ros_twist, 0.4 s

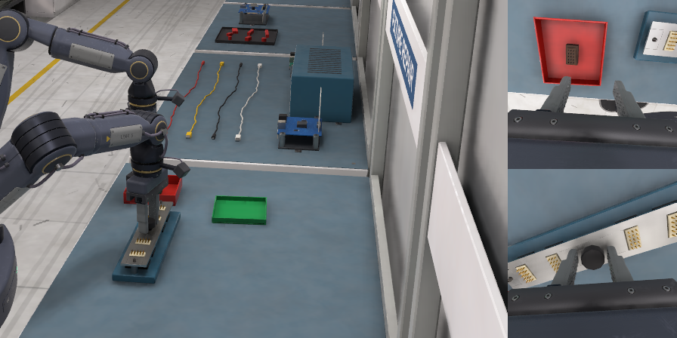R 484 -27 63, 0 0 -100, -46 -89 0, 41. L 478 229 127, 0 0 -100, -21 -98 0, 60. Camera 470 -1727 886, 13 92 -38, 99 -13 3

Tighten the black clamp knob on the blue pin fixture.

right_twist: {linear: {x: 0.000, y: 0.002, z: 0.001}, angular: {x: 0.00, y: 0.00, z: 1.19}}
right_gripper: {position: 0.001}
left_twist: {linear: {x: 0.000, y: 0.000, z: 0.000}, angular: {x: 0.00, y: 0.00, z: 0.00}}
left_gripper: {position: 0.060}
